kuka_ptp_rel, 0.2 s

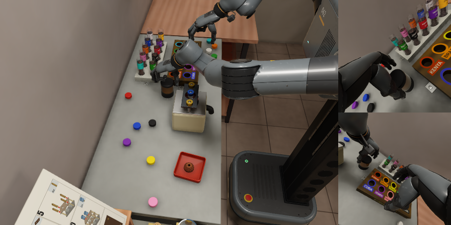R joints 45 100 -68 141 37 -50 79, 490 -260 996, 1 0 -100, 100 -1 1, 73, tips 17 2 123, 28 91 125, 6 91 125, -13 40 67. L joints 82 22 -102 80 44 -50 89, 628 -95 886, 0 1 -100, -98 22 0, 78, tips 16 0 124, 28 -94 125, 6 -94 125, -13 -41 66. Torso joints 703. Base. Camera 472 717 1642, 12 -64 -76, -99 -16 -2

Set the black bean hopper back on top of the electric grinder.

R: PTP_REL {A1 -0.07, A2 0.16, A3 -0.01, A4 0.08, A5 -0.06, A6 0.11, A7 0.05}
R: GRIP(72.9)
L: PTP_REL {A1 -1.93, A2 -1.40, A3 -0.55, A4 -2.38, A5 -1.71, A6 1.11, A7 0.43}
L: GRIP(77.5)
